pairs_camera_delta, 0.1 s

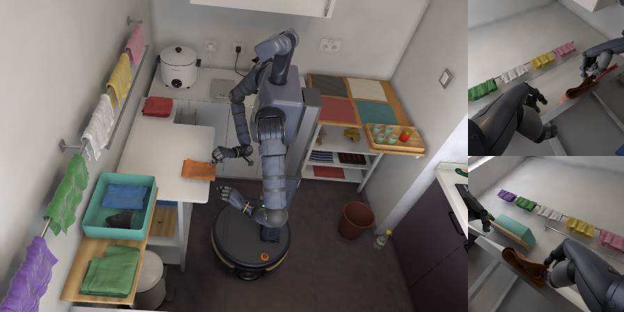R -116 40 1800, -82 57 -1, -32 -47 -82, 0, tips 5 41 123, 17 50 123, 6 44 69, -10 40 62, -21 40 56. L -68 187 1701, -85 -5 53, 30 78 55, 31, tips 15 -15 124, 15 -78 125, 7 -44 74, -10 -40 66, -21 -39 60. Base. Camera 1370, 9 -68 -73

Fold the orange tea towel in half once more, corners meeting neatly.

R: position x=-1 y=-2 z=-1 grip=+11 thumb thumb_x=+12 thumb_y=-13 thumb_z=+1 index index_x=-3 index_y=+16 index_z=+2 middle middle_x=+0 middle_y=+0 middle_z=+4 ring ring_x=+0 ring_y=+1 ring_z=+3 little little_x=+1 little_y=+0 little_z=+2 | L: position x=+0 y=+0 z=+0 grip=+1 thumb thumb_x=+0 thumb_y=+0 thumb_z=+0 index index_x=+0 index_y=+1 index_z=+0 middle middle_x=+0 middle_y=+0 middle_z=-1 ring ring_x=+0 ring_y=+0 ring_z=+0 little little_x=+0 little_y=+0 little_z=+0 | base forward=+0 left=+0 turn_left=+0.0
